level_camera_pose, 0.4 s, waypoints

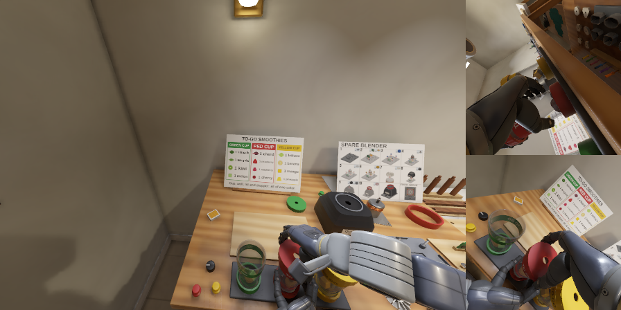R 166 450 224, -1 100 1, -22 -1 98, 82, tips 4 0 124, 28 95 125, 10 100 125, -10 42 57, -22 42 51. L 171 548 220, 10 17 98, -99 -1 10, 57, tips 13 -9 125, 22 -80 125, 5 -83 125, -12 -85 121, -27 -86 109. Base. Camera 614, 0 50 87, 100 0 0
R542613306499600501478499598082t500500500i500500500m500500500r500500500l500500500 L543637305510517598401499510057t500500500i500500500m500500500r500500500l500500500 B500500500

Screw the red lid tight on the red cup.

R542613306500600500497500600067t525563488i492464497m495462494r500501499l501499501 L542637305508518598400500508042t508438473i497535490m499519495r501510500l499504501
